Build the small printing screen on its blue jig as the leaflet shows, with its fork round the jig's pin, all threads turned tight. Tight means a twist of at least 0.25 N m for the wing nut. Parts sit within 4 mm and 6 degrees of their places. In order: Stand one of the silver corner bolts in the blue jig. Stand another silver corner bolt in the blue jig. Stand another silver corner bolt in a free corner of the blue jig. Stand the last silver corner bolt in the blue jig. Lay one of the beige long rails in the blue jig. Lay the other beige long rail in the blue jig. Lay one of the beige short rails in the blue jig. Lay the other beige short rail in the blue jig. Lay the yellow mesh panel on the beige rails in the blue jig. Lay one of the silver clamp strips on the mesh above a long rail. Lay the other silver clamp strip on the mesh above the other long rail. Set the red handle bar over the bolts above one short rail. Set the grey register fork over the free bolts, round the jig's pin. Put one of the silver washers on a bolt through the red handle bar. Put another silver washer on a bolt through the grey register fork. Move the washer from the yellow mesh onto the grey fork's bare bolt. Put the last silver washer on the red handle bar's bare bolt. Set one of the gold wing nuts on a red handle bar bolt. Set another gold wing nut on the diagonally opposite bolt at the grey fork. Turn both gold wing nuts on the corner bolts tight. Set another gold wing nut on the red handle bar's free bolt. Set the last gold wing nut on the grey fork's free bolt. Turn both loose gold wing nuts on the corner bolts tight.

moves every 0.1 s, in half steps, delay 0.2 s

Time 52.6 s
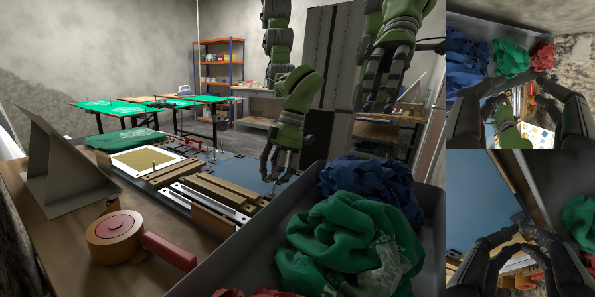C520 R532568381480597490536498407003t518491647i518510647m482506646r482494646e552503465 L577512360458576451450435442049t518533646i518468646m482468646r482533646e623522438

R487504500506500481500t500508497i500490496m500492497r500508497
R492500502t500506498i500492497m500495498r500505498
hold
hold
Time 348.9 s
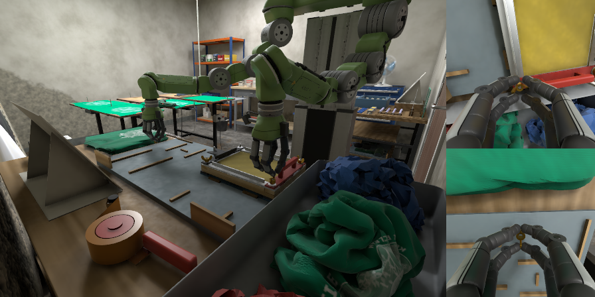C520 R422569495499600500565501576000t518494646i518508646m482507646r482493646e500508511 L531560383507599508576489564003t518510647i518491647m482490647r482509647e588511425

R624452453501496497500
R627476451
R626492452500496496500
R625498450500496496500
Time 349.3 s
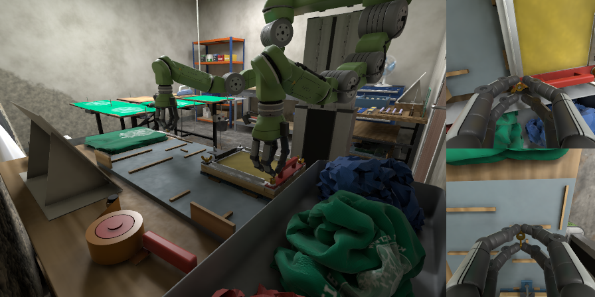C520 R444557486498600500563501577000t518494646i518508646m482507646r482493646e519514510 L532560383507599508576489564003t518510647i518491647m482490647r482509647e588511424

R626502452501496497500e585506505
R627502451501496497500
R627500451
R627502451499496498500
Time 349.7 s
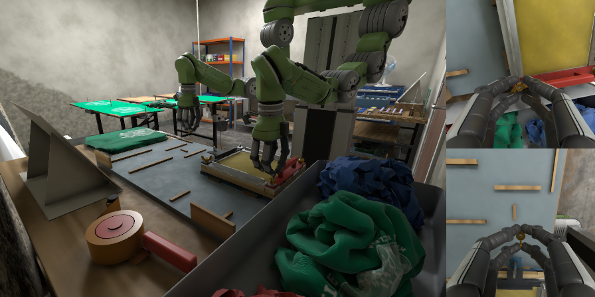C520 R470556475498600500561501579000t518494646i518508646m482507646r482493646e538517512 L531560383507599508576489564003t518510647i518491647m482490647r482509647e588510425

R627500451499496498500
R624500453501496497500
R618500455
R609502460500498496500
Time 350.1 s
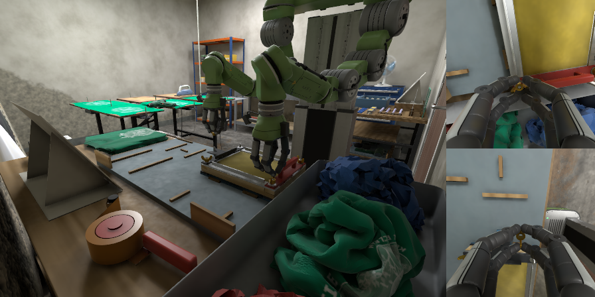C520 R497556464498600500559501581000t518494646i518508646m482507646r482493646e552519516 L532560383507599508576489564003t518510647i518491647m482490647r482509647e588510425

R589508468498498496500
R566516476499498498500
R539522485
R521524492
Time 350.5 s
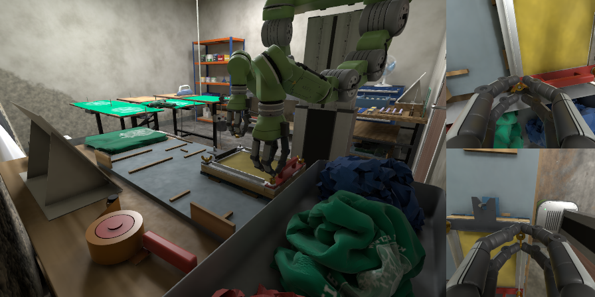C520 R518557456499600500558501581000t518494646i518508646m482507646r482493646e557522518 L532560383507599508576489564003t518510647i518491647m482490647r482509647e588510425

R510518497
R503510501
hold
hold
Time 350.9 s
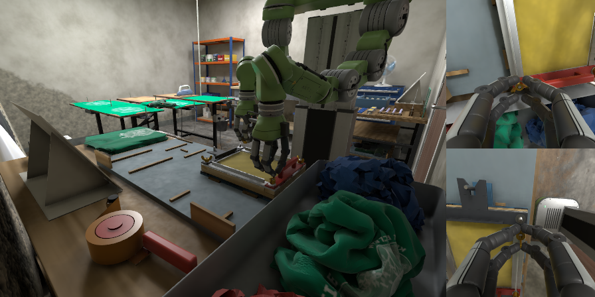C520 R522562454500600500558500582000t518494646i518508646m482507646r482493646e557524518 L532560383507599508576489564003t518510647i518491647m482490647r482509647e588510425

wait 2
R501500502
hold
R501500502
hold
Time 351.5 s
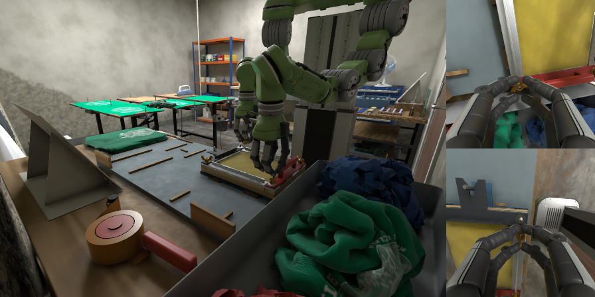C520 R521562455500600500558500582000t518494646i518508646m482507646r482493646e557525519 L532560383507599508576489564003t518510647i518491647m482490647r482509647e588510425

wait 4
R496500506 Le496510495
R491500509
R486500513
R483500515e499492503 Le499500498
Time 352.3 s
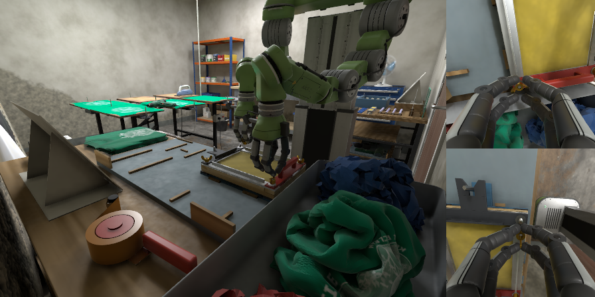C520 R521563455500600500558500582000t518494646i518508646m482507646r482493646e557525519 L532561383507599508576489564003t518510647i518491647m482490647r482509647e588512424

R486502513e500490504 Le499504498
R491502509e499492503
R495502504e500496500 Le499500498
R499504503
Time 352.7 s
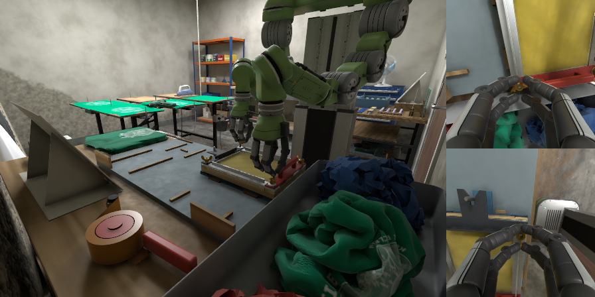C520 R517563458500600500558500582000t518494646i518508646m482507646r482493646e558524520 L532560383507599508576489564003t518510647i518491647m482490647r482509647e588512424

R501504502
R503504501
R503504501
R503504501
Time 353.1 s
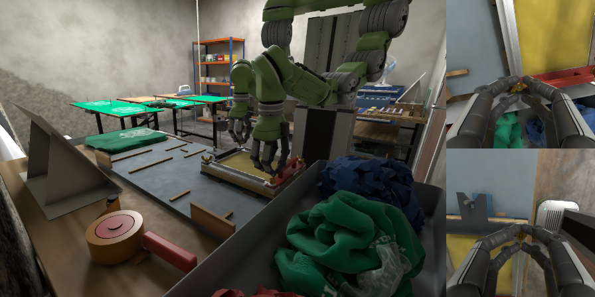C520 R517564458500600500558500582000t518494646i518508646m482507646r482493646e558524520 L532560383507599508576489564003t518510647i518491647m482490647r482509647e588512424

hold
hold
R501500502
hold
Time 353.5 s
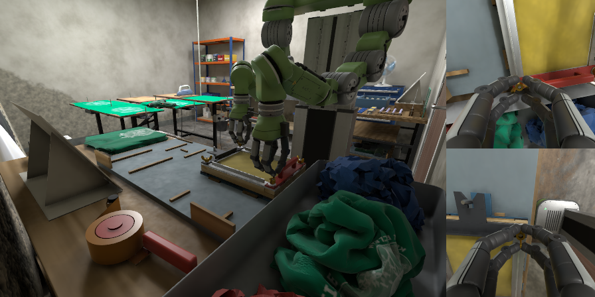C520 R517565458500600500558500582000t518494646i518508646m482507646r482493646e558524520 L532560383507599508576489564003t518510647i518491647m482490647r482509647e588512424

L503500501
R503504501 L510502493
R503508501500506500500 L515508486500502500500
R503506501500544500500 L513518489501518502500
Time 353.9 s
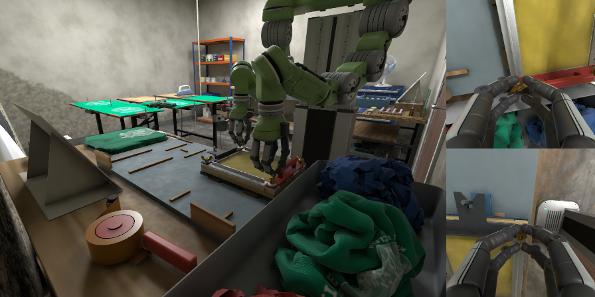C520 R517565458500600500558500582000t518494646i518508646m482507646r482493646e558525520 L532561383507599508576489564003t518510647i518491647m482490647r482509647e588512424

R503504501500584500500 L507524496502540504500
R501504502499604498500 L503516501505572506500
R501502502499608498500 L501504502506600508500
R503502501502608499500 L503500501506610508500
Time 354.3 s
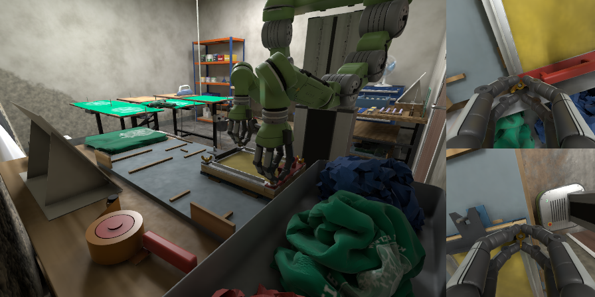C520 R517566458500600499590501543000t518494646i518508645m482507646r482493646e557528520 L534565381507599508592491538002t519509647i518491647m482490647r482509647e589513424

R503504501502608499500 L503500501509610509500
R503504501500610500500 L502500499509608509500
R503502501500610500500 L503500501506606508500t500502501
R503502501499608498500 L503500501506606508500
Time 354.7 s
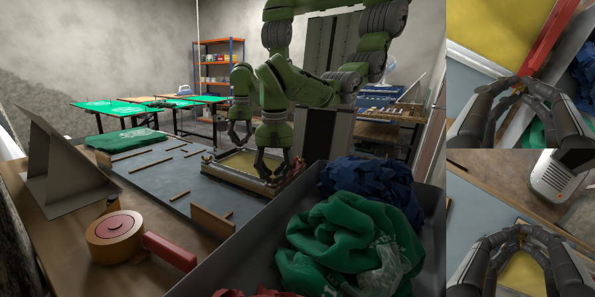C520 R517566458499600500594500466000t518494646i518508645m482507646r482493646e557531518 L534565381507599508591497459002t519508646i518491647m482490647r482509647e589511424

R503504501499608498500 L503500501507606510500t499503501
R504504503500608500500 L503500501507608510500
R504504503502610499500t500509496i500487494m500485493r500514493 L503500501506608508500t499503501
R503504501501608497500t500503499i500495498m500495498r500505498 L503500501506606508500m500501499
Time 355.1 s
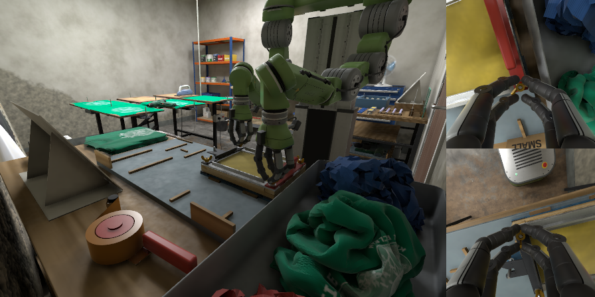C520 R517566458499600500541500409000t518494646i518508646m482507646r482493646e557532518 L534565381507599508534505406003t518509647i518491647m482490647r482509647e590509424

R503504501499602498500t500499500i500501500m500501500r500499500 L502498499507606510500t500502500
R504504503500564500500t500499500m500501500r500499500 L502498499509606509500
R504502503500524500500t500499500i500502500m500501500r500498500 L503498501506600508500
Rt500498500i500503500m500501500r500498500 L503498501503564505500t501500500
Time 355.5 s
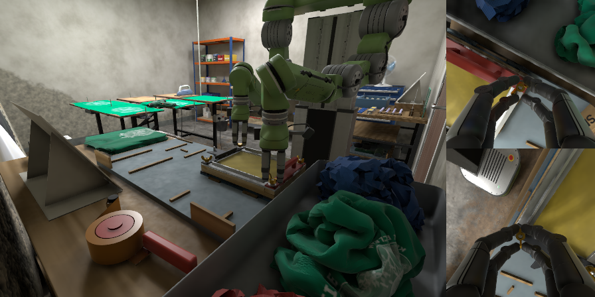C520 R517566458500600500476500403002t518491646i518509646m482509647r482492646e556532518 L534565381506599508457510410005t518511647i518491647m482491646r482509647e590506424

R503500501t500496499i500505500m500505499r500495500 Lt501498500m500500501
Rt500495499m500506499 Lt500498500
Rt500496500i500503501m500504500 L503500501500500500500m500499501
Rr500498501 L503500501
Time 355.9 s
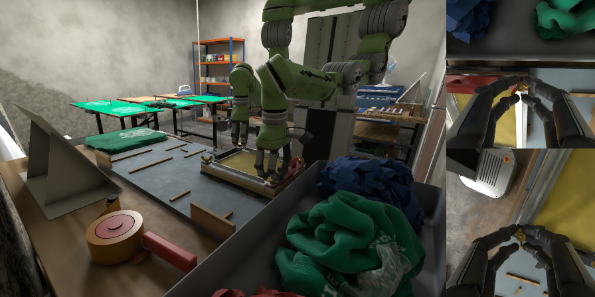C520 R517566458500600500474500403010t518487646i518513646m482513646r482488646e557532518 L534565381507599508434510426004t519510647i518491647m482492646r482509647e590505424

hold
R503496501t500498500i500502500m500501500r500497500 L504498500500492500500m500498501
R503484501r500498500 L504492500496450497500
R503474501500494500500 L503486501494414492500m500498501
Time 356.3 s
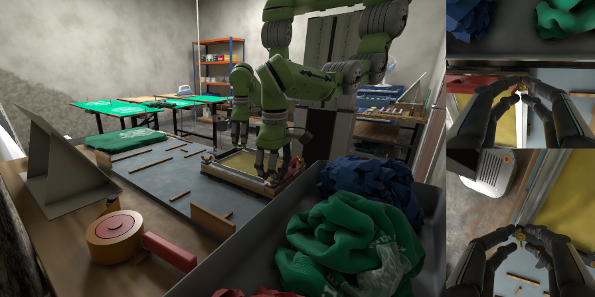C520 R517566458500600500474500403014t518485646i518515647m482515646r482485647e557532518 L534565381507599508435510425003t518510647i518491647m482492646r482509647e590505424

R501476502500454500500 L501488502495434494500m500499500
R499484503500412500500t500502500i500497500m500498500r500503500 L501494502
R499492503500394500500t500504500i500495500m500496500r500505500 Lm500500499
R501496502500390500500m500496500r500505500
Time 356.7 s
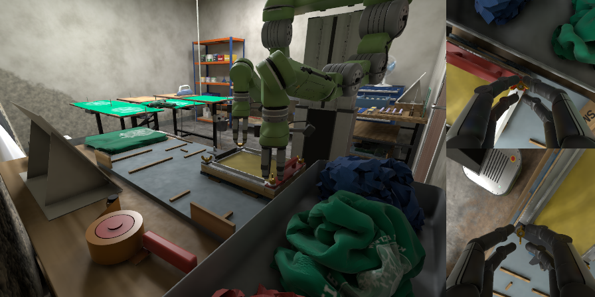C520 R517562458500600500507500400016t518484646i518516646m482516646r482484647e557526519 L534563381507599508472509404003t518510647i518491647m482490647r482509647e590506424

R503498501500390500500t500504500i500496500m500495500r500504500
R503498501500390500500t500502501i500499500m500499500r500501500
R503500501498390501500t500503499i500494498m500495498r500506498
R503500501498390501500t500501500i500499500m500499500r500501500 L503498501500492500500
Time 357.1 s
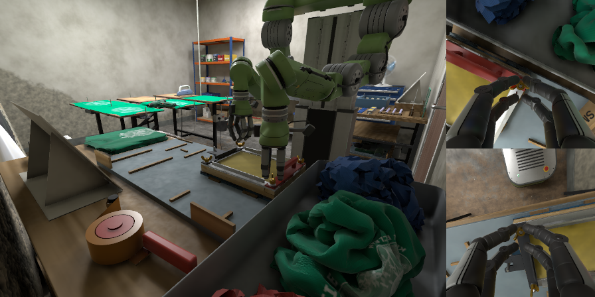C520 R517561458500600500578500437006t518489646i518511647m482511646r482489647e557522520 L534563381507599508472509404003t518510647i518491647m482490646r482509647e590506424

R501498502500390500500t500503499i500495498m500495498r500505498 L503490501496450497500
R501498502500390500500t500508497i500490495m500489495r500511495 L501484502494406492500
R503498501498390501500t500501500i500499500m500499500r500501500e503476505 L502490504493386490500
R503500501498390501500t500498501i500504502m500503502r500496502 L501496502491382491500
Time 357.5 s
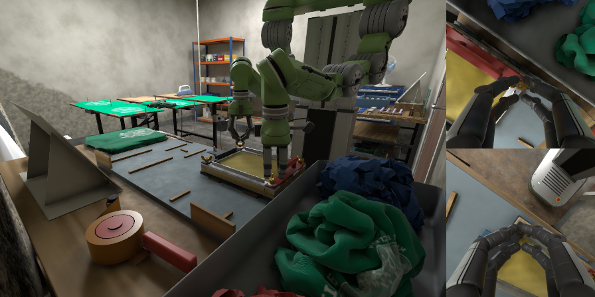C520 R517561458501600500599499514000t518492645i518506644m482507645r482494645e558518521 L534562381507599508508507401003t518510647i518491647m482490646r482509647e590507424

R501500502500390500500e500494500 L503498501491380491500e496510500
R501498502500390500500e498506496 L503498501493380490500e498500496
R503498501498390501500r500499500 L503498501493382490500
R502498499498388501500 L501498502491380491500
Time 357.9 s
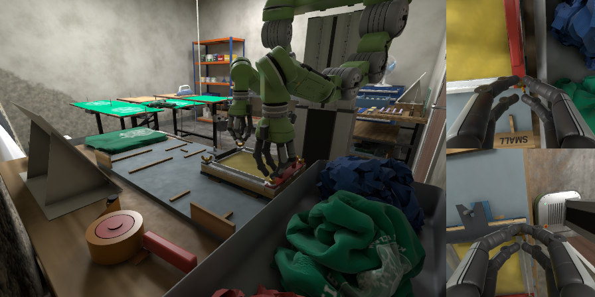C520 R517562458501600500557499582002t518491646i518509646m482509646r482491647e558516521 L534561381507599508582499443003t518510647i518491647m482490646r482509647e589509424

R501500502500390500500 L501498502491380491500
R501498502500390500500 L503498501491380491500
R503498501500390500500 L503498501491382491500
R503500501498392501500 L503500501493384490500
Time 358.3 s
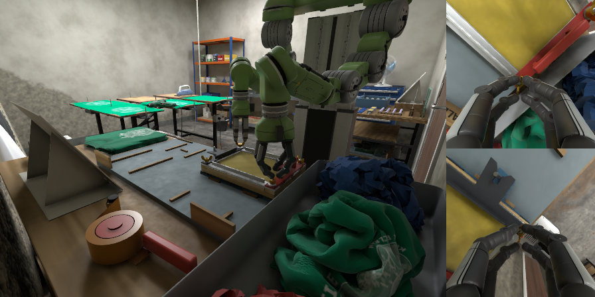C520 R517562458501600500478500598003t518491646i518509646m482509646r482490647e559512522 L534561381507599508596491528003t518510647i518491647m482490646r482509647e589512424

R501504502498402501500 L503504501494398492500
R501506502500424500500e497538495 L501508502495422494500e499504498
R501514502500484500500 L501514502497482499500
R502518499500546500500 L501520502503546505500
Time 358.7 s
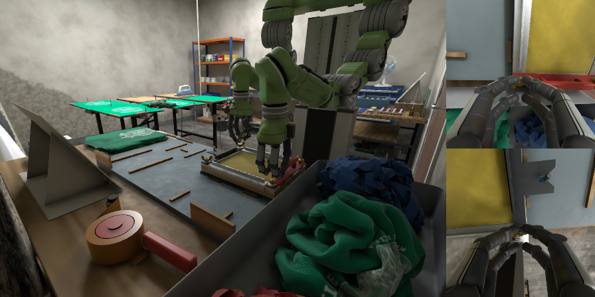C520 R517562458500600500420500560003t518491646i518509646m482509646r482490647e559512522 L534562381507599508551489585003t518510647i518491647m482490646r482509647e589514423

R503510501500588500500 L503514501506588508500
R503504501500610500500 L504504503507610510500
R501502502500618500500 L504500500507618510500
R501500502500620500500 L503500501509620509500
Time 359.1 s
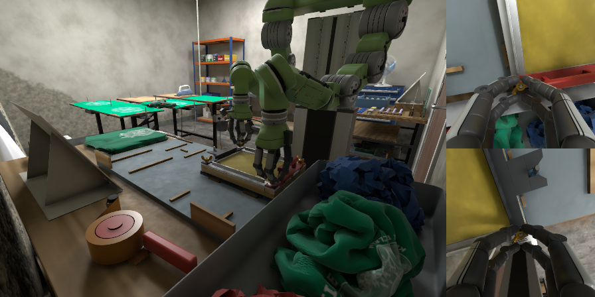C520 R517565458501600500463500593003t518491646i518509646m482509646r482491646e558519521 L533565381507599508588490546002t518508646i518491647m482490646r482509647e589513424

R503500501501622502500i500501501 L503500501509622509500t500502501
R503500501501622502500 L503500501507620510500t500503501
R501500502500620500500 L504500500507620510500
R501500502500620500500e497506495 L504500500507620510500t500504501
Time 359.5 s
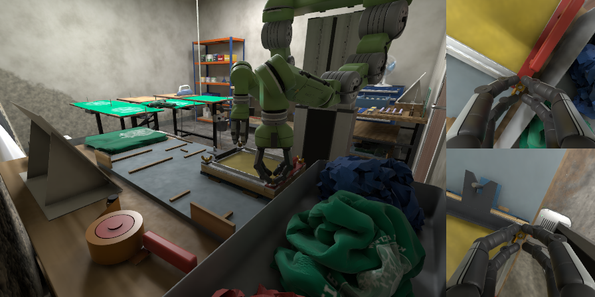C520 R517565458500600500550500587003t518491646i518509647m482509646r482491646e558524520 L533565381507599508592497460001t519507646i518491647m482490646r482509647e589511424

R501500502502620499500r500499501e499494498 L503498501509620509500t500504501e499500498
R503500501500620500500e499496498 L503498501509620509500t500504501m500501501
R501502502500622500500e498504496 L501500502509620509500
R501500502500622500500e498502496 L501498502507620510500t500499500e499486498
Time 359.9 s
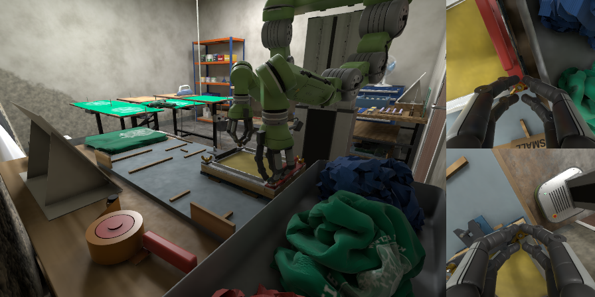C520 R517565458500600500599500516003t518491646i518509647m482509646r482491647e558525520 L534565381507599508526506404005t519511647i518491647m482490646r482509647e590510424

R501500502500622500500e499500498 L504500503508620512500e500500500
R503498501500604500500i500500499 L504498503507604510500t500498500
R503492501500522500500r500498501e497506495 L503490501501522502500m500499500e499488498
R503486501500432500500 L503484501495434494500
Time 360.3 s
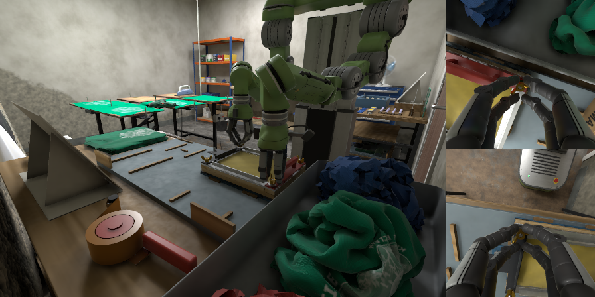C520 R517565458500600500577500436003t518491646i518510647m482509646r482492647e558525520 L534565381506599508445510417004t519510647i518491647m482492647r482509647e590508424

R501482502500388500500r500499500 L503480501491390491500
R501484502500380500500 L501480502491382491500
R501490502500380500500r500500499 L501486502493380490500
R503496501500380500500 L501496502493380490500
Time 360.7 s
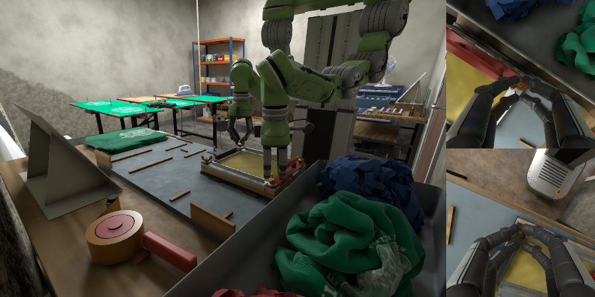C520 R517562458500600500600500497003t518491646i518510646m482509646r482490647e558521520 L534562381507599507507507400003t519510647i518491647m482491647r482509647e590508424

R503498501500380500500 L502498499491380491500
R501498502500380500500 L503500501491382491500
R501498502500382500500 L503498501491382491500
R503498501498380501500e500492500 L502498504493380490500
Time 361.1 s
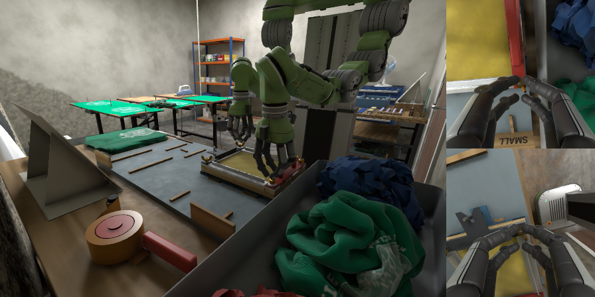C520 R517562458500600500565500576003t518491646i518510646m482509646r482490646e558516521 L534561381507599508582498443003t519510647i518491647m482490647r482509647e589511424

R503500501498380501500e499504498 L501498502493380490500e496508495
R503500501500380500500e498504496 L503498501491380491500e496498497
R500496500500380500500e498500496 L503496501491382491500e501494502
R501500502500382500500 L504502503491384491500
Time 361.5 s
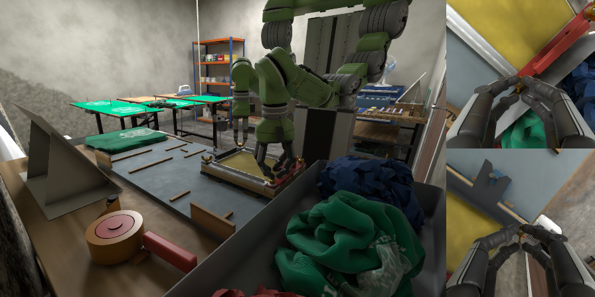C520 R517562458500600500482500598003t518491646i518510646m482509647r482490646e558515521 L534561381507599508596491528003t519510647i518491647m482490647r482509647e589513423

R501504502500396500500 L503504501492396493500
R503508501500422500500 L501508502496422495500
R503514501500484500500 L503514501500484500500
R501518502500546500500e499506498 L503518501502546504500e499512498
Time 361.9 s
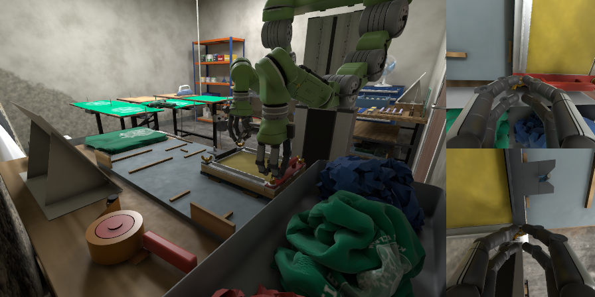C520 R517563458500600500420500560003t518491646i518510646m482509646r482490646e559513522 L534563381507599508551489585003t519510647i518491647m482490647r482509647e589515423

R501512502500588500500e499500498 L503514501505588506500e500508500
R502504504500610500500 L503506501507610510500
R503500501498620501500i500500501r500500501 L503500501507618510500
R503500501500622500500 L503500501507620510500
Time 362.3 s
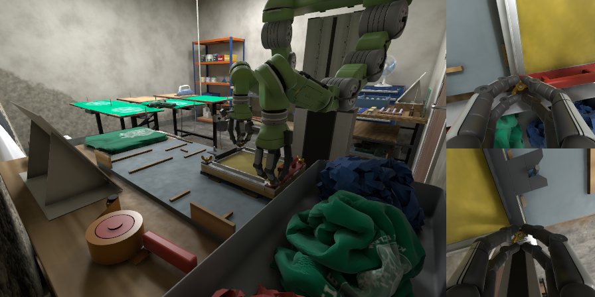C520 R517565458500600500463500593003t518491646i518509646m482509646r482490646e559515522 L533565381507599508588490546002t519508646i518491647m482491647r482509647e589516423

R503500501500622500500 L503500501509620509500t499503501
R503500501500620500500i500501501 L504500500509620509500
R502500499500620500500 L504500500507620510500t499504501
R500500500500612500500 L503500501507612510500t500505501
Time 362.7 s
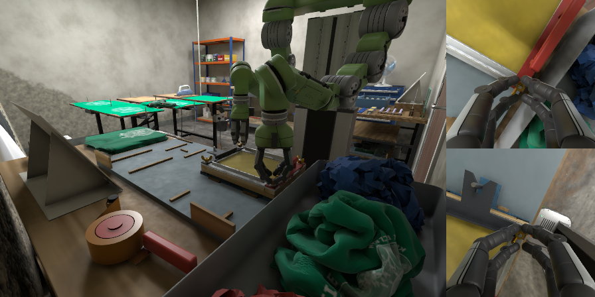C520 R517565458500600499550500587002t518491646i518509647m482509646r482491647e558520521 L534565381507599508592497460001t518507646i518491647m482490647r482509647e589514424

R501500502502572499500r500499500 L503500501504572505500
R501500502502528499500 L502498499501526502500t500504501
Lm500500499
L501498502500500500500
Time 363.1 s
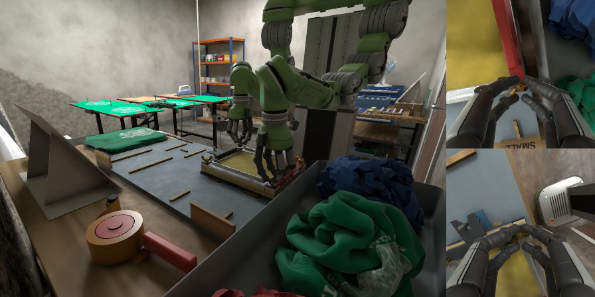C520 R517565458500600500588500548003t518491646i518510647m482509646r482491646e558523520 L534565381507599508558502418004t518511647i518491647m482490647r482509647e589512424

Rr500498501
Lt500500501
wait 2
Ri500501499 L501498502t500499500
Rr500498500 Lm500500501
L499498503
Rr500498501
Re498518496 L501498502t499499499
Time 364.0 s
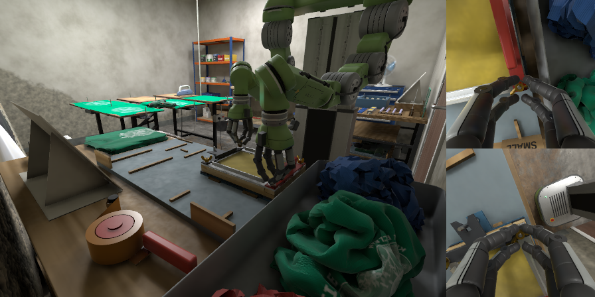C520 R517565458500600500587500549003t518491646i518510646m482509646r482491646e558523520 L534565381507599508558502419004t519511647i518491647m482491646r482509647e589512424

Rr500498501 Lt499498499
R500500500500526500500i500500501r500498501 L501498502502526504500
R501500502500574500500e499506498 L501498502505574506500t500498499
R501500502500608500500e498506496 L501498502506608508500
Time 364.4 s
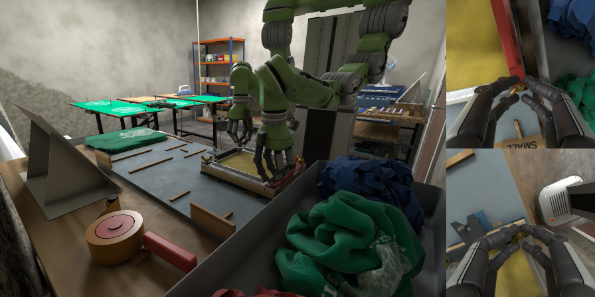C520 R517565458500600500588500547004t518491646i518510646m482509646r482491647e558524520 L534565381507599508556503417004t518510647i518491647m482491647r482509647e589512424

R501500502500620500500e499502498 L501500502507620510500e501490502
R501500502500622500500i500499500e499500498 L502500504509620509500e500502500
R501500502500622500500 L503500501509620509500m500499500
R501496502500568500500r500498500 L503494501505568506500
